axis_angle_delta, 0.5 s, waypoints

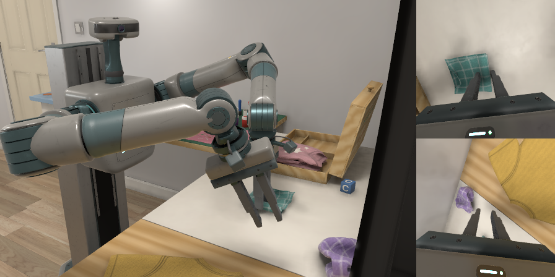R 741 -278 145, 30 30 -90, -84 -36 -40, 32. L 624 -25 26, 0 9 -100, 0 -100 -9, 32. Base. Camera 980 -897 549, -49 80 -33, 85 52 -1

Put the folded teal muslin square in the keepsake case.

right position: 0.0 0.0 0.0
left position: 0.0 0.0 -1.1; rotation: -0.69 -0.71 0.13 0.1
